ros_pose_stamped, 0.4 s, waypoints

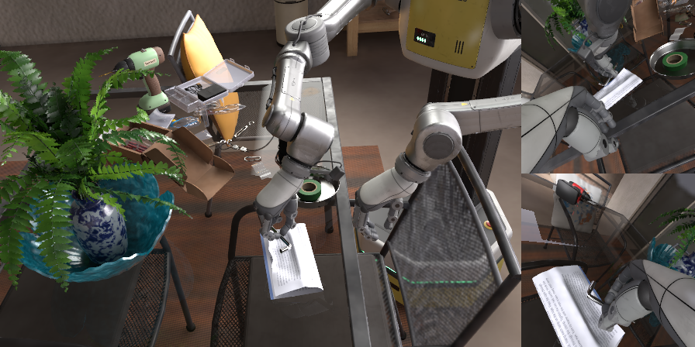R 807 68 781, 0 0 -100, 99 -16 0, 0, tips 18 42 123, 19 61 124, 7 48 68, -11 46 60. L 689 240 838, -10 8 -99, -77 63 13, 17, tips 16 -34 134, 25 -67 136, 7 -67 136, -11 -67 131. Camera 1313 649 1554, -50 -61 -61, -73 67 -8
right_pose: {position: {x: 0.8072, y: 0.0678, z: 0.7807}, orientation: {x: -0.761, y: -0.649, z: 0.000, w: 0.002}}
right_gripper: {position: 0.0000}
right_thumb: {thumb_x: 0.0183, thumb_y: 0.0424, thumb_z: 0.1227}
right_index: {index_x: 0.0190, index_y: 0.0605, index_z: 0.1240}
right_middle: {middle_x: 0.0072, middle_y: 0.0478, middle_z: 0.0681}
right_ring: {ring_x: -0.0108, ring_y: 0.0463, ring_z: 0.0600}
left_pose: {position: {x: 0.6888, y: 0.2404, z: 0.8384}, orientation: {x: 0.427, y: -0.902, z: -0.057, w: 0.027}}
left_gripper: {position: 0.0168}
left_thumb: {thumb_x: 0.0158, thumb_y: -0.0339, thumb_z: 0.1339}
left_index: {index_x: 0.0247, index_y: -0.0670, index_z: 0.1357}
left_middle: {middle_x: 0.0066, middle_y: -0.0670, middle_z: 0.1357}
left_ring: {ring_x: -0.0112, ring_y: -0.0671, ring_z: 0.1314}

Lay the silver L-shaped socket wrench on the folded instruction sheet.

right_pose: {position: {x: 0.8031, y: 0.0662, z: 0.7613}, orientation: {x: -0.761, y: -0.649, z: 0.001, w: 0.002}}
right_thumb: {thumb_x: 0.0192, thumb_y: 0.0526, thumb_z: 0.1184}
right_index: {index_x: 0.0212, index_y: 0.0513, index_z: 0.1188}
right_middle: {middle_x: 0.0072, middle_y: 0.0479, middle_z: 0.0681}
right_ring: {ring_x: -0.0107, ring_y: 0.0455, ring_z: 0.0604}
left_pose: {position: {x: 0.6894, y: 0.2404, z: 0.8380}, orientation: {x: 0.426, y: -0.902, z: -0.061, w: 0.030}}
left_gripper: {position: 0.0165}
left_thumb: {thumb_x: 0.0154, thumb_y: -0.0335, thumb_z: 0.1339}
left_index: {index_x: 0.0246, index_y: -0.0667, index_z: 0.1349}
left_middle: {middle_x: 0.0066, middle_y: -0.0672, middle_z: 0.1349}
left_ring: {ring_x: -0.0117, ring_y: -0.0668, ring_z: 0.1314}
